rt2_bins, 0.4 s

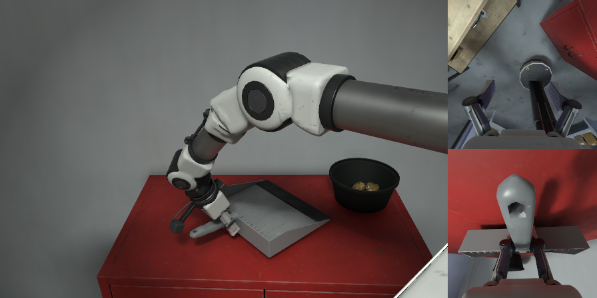R 680 -279 48, -1 -45 -89, 100 -5 2, 20. L 564 249 332, 0 0 -100, 0 -100 0, 96. Camera 91 180 627, 71 -55 -45, -64 -77 -6

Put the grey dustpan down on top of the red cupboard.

0 128 128 114 129 127 128 255 128 128 128 128 128 128 0
